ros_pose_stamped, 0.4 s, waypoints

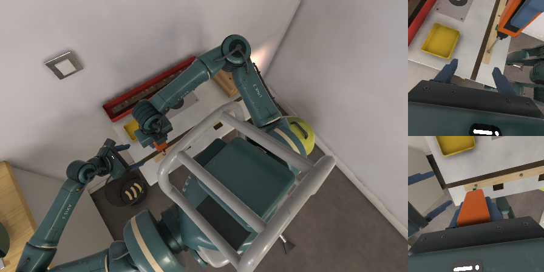R 328 46 163, 1 0 -100, -1 -100 0, 42. L 362 147 92, 8 -66 -74, -99 -12 0, 80. Base. Camera 43 95 884, 27 -25 -93, -60 -80 4
right_pose: {position: {x: 0.3282, y: 0.0458, z: 0.1628}, orientation: {x: 1.000, y: -0.006, z: 0.003, w: 0.000}}
right_gripper: {position: 0.0418}
left_pose: {position: {x: 0.3624, y: 0.1475, z: 0.0923}, orientation: {x: 0.699, y: -0.619, z: 0.268, w: 0.237}}
left_gripper: {position: 0.0798}
base: {forward: 0.0000, left: 0.0000, turn_left: 0.000}

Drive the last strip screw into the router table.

right_pose: {position: {x: 0.3288, y: 0.0452, z: 0.1531}, orientation: {x: 1.000, y: -0.006, z: 0.003, w: 0.000}}
right_gripper: {position: 0.0318}
left_pose: {position: {x: 0.3631, y: 0.1477, z: 0.0923}, orientation: {x: 0.699, y: -0.619, z: 0.268, w: 0.238}}
base: {forward: -0.0001, left: 0.0001, turn_left: 0.000}
